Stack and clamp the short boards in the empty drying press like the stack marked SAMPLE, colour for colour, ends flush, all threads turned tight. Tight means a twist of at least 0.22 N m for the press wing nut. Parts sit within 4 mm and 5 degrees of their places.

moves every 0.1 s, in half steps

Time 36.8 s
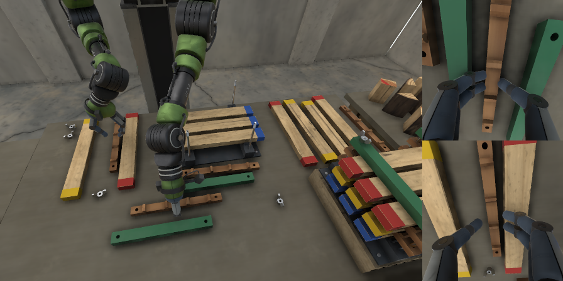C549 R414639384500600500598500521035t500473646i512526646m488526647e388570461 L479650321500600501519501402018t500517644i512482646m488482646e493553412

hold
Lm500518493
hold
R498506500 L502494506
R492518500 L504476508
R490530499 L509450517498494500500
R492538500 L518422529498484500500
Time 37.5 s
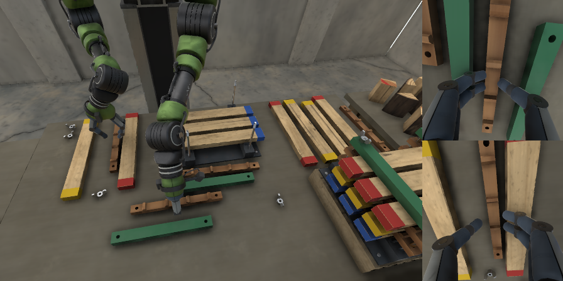C549 R413642383500600500598500521035t500473646i512526646m488526647e388570461 L480647321500600501519501402018t500517644i512482646m488482646e494555416

R496540502 L529404548498474500500
R498534502 L541394562500464500500
R498524502 L548390571500458500500
R492512500 L550388573500456500500
R488506499 L550390575500454500500
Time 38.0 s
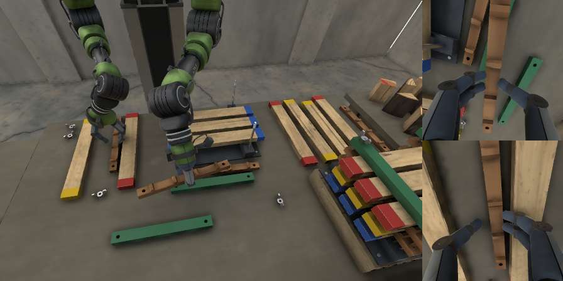C549 R411648383500600500598500521034t500473646i512525646m488524646e389570461 L487626333500600499542499409018t500517644i512482646m488482646e498565434

R486504497i500502501 L552394575502454498500
R488502497500500500500m500502501 L552404577502452500500t500479491i500518493
R494500500 L554420579502452500500
R500502502t500505500i500491500m500499500 L554440579502452500500
R502510504i500489500 L552458577502452498500
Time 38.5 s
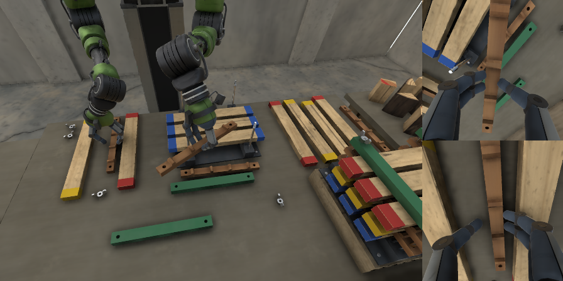C549 R410649383500600500598500521035t500474646i512526647m488527647e390570461 L498608348499600499569500428018t500517644i512482646m488482646e501569445

R502514502t500506500i500499500 L546472571502456498500
Rt500506500 L541484560502462498500
Rt500503499i500496499m500498500 L533490548502470500500
Rt500509496i500488497m500492498 L526494536502478500500
Rt500517492i500481494m500485496 L517496523500484500500
